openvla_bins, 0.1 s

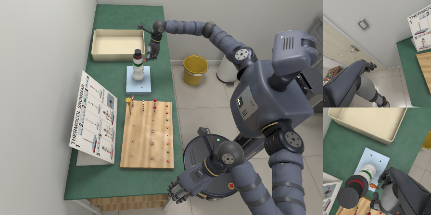R -91 -274 1251, -28 96 8, -8 -10 99, 16, tips 17 25 106, 17 69 107, 6 43 74, -10 40 66, -22 39 59. L 82 263 722, -7 54 84, 87 -37 31, 96, tips 15 12 123, 21 -106 124, 4 -106 125, -13 -107 122, -28 -104 102. Base. Camera 1090, 7 -54 -84

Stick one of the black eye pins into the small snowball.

136 135 122 129 126 128 44 128 128 128 128 128 128 128 128 128 128 128 128 128 128 128 128 128 128 128 128 128 255 128 128 128 128 128 128 128 128 128 128 128 128 128 128 128 128 128 128
